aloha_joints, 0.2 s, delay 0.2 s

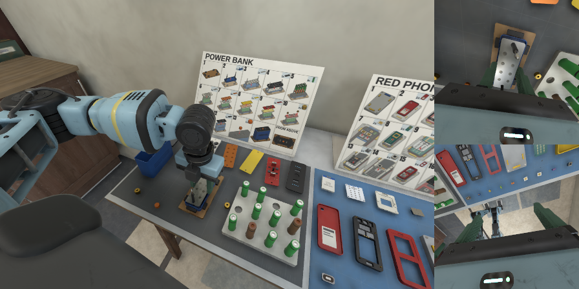R joints 138 70 -79 127 -68 108 -118, 371 -312 228, 0 0 -100, 0 -100 0, 110. L joints 113 50 -89 121 84 -89 75, 434 211 37, -1 1 -100, 7 -100 -1, 41. Torso joints 356. Base. Head 28 43. Camera 205 39 460, 64 34 -68, 47 -88 0
[1.979, 0.878, -1.551, 2.115, 1.463, -1.557, 1.307, 0.37, 2.410, 1.215, -1.380, 2.216, -1.185, 1.877, -2.067, 1.00, 0.356, 0.000, 0.000, 0.000, 0.490, 0.752]

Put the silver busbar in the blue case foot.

[1.973, 0.878, -1.554, 2.114, 1.456, -1.552, 1.306, 0.51, 2.410, 1.214, -1.380, 2.216, -1.185, 1.877, -2.067, 1.00, 0.356, 0.000, 0.000, 0.000, 0.489, 0.752]
